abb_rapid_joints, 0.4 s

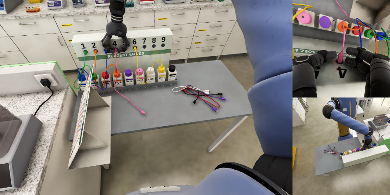R joints 115 17 -125 81 -55 32 65, 911 -33 1033, 1 20 -98, -5 98 20, 22, tips 0 -23 159, 15 21 160, -15 22 160. Torso joints 695. Base. Camera 132 -23 1506, 62 -16 -77, -25 -97 0
MoveAbsJ [114.5,17.4,-124.6,80.7,-55.2,31.6,64.6], vmax, fine, tool0;
g_MoveTo 21.8;
Set_thumb [0.0,-22.9,158.9];
Set_index [15.2,21.2,160.2];
Set_middle [-15.2,21.7,160.0];
Set_torso [695.1];
Set_base [0.0,0.0,0.0];

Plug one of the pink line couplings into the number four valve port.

MoveAbsJ [114.6,17.6,-124.4,81.1,-55.2,31.5,64.6], vmax, fine, tool0;
g_MoveTo 21.9;
Set_thumb [0.0,-24.1,158.7];
Set_index [15.2,20.7,159.7];
Set_middle [-15.2,21.3,159.8];
